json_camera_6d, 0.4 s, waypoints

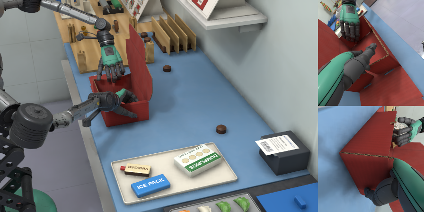R -94 27 1716, 70 45 55, -30 -51 81, 17, tips 15 35 123, 23 68 126, 4 65 124, -13 62 122, -28 64 109. L -199 -105 1904, 5 86 51, -29 -48 83, 0, tips 64 -96 80, 23 -70 99, 5 -72 105, -13 -67 100, -31 -60 86. Base. Camera 975, -1 -85 -53
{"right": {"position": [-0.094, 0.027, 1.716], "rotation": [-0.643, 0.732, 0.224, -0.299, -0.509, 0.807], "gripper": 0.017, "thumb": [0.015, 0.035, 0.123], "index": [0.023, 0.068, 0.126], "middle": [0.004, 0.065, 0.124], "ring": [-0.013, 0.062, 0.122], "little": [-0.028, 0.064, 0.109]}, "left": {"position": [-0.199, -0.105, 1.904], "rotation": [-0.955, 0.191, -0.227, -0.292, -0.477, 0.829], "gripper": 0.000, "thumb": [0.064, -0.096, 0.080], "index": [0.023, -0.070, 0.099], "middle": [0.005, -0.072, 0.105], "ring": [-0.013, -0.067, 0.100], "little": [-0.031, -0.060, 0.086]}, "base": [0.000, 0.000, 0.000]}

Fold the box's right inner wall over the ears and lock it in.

{"right": {"position": [-0.092, 0.026, 1.723], "rotation": [-0.711, 0.682, 0.170, -0.292, -0.507, 0.811], "gripper": 0.008, "thumb": [0.016, 0.037, 0.122], "index": [0.022, 0.065, 0.125], "middle": [0.004, 0.064, 0.124], "ring": [-0.013, 0.061, 0.122], "little": [-0.028, 0.064, 0.109]}, "left": {"position": [-0.202, -0.091, 1.917], "rotation": [-0.955, 0.168, -0.243, -0.295, -0.505, 0.811], "gripper": 0.000, "thumb": [0.065, -0.096, 0.080], "index": [0.023, -0.071, 0.102], "middle": [0.004, -0.072, 0.105], "ring": [-0.013, -0.070, 0.105], "little": [-0.031, -0.060, 0.086]}, "base": [0.000, 0.000, 0.000]}
